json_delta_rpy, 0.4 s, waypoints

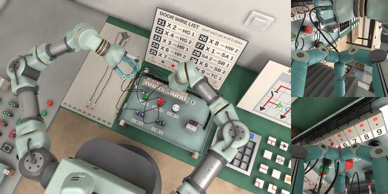R 560 -66 119, 0 15 -99, -86 -50 -8, 0, tips 0 -8 132, 6 4 132, -7 5 132. L 502 79 308, 1 -85 -53, 43 -48 77, 0, tips 0 5 133, 6 -5 134, -10 -6 130. Base. Camera 191 -98 1196, 24 11 -96, 41 -91 0

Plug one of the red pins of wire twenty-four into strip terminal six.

{"right": {"position": {"x": -0.3, "y": 0.2, "z": -0.2}, "grip": 0.01, "thumb": {"thumb_x": 0.0, "thumb_y": 12.4, "thumb_z": -9.0}, "index": {"index_x": -15.9, "index_y": -8.9, "index_z": -15.1}, "middle": {"middle_x": 16.9, "middle_y": -11.1, "middle_z": -15.2}}, "left": {"position": {"x": -0.4, "y": 0.2, "z": 0.3}, "rotation": {"roll": 0.1, "pitch": 0.0, "yaw": 0.0}, "thumb": {"thumb_x": 0.0, "thumb_y": -4.7, "thumb_z": -3.6}, "index": {"index_x": -5.9, "index_y": 5.2, "index_z": -4.8}, "middle": {"middle_x": 0.5, "middle_y": 0.4, "middle_z": -0.4}}, "base": {"forward": 0.0, "left": 0.1, "turn_left": 0.0}}
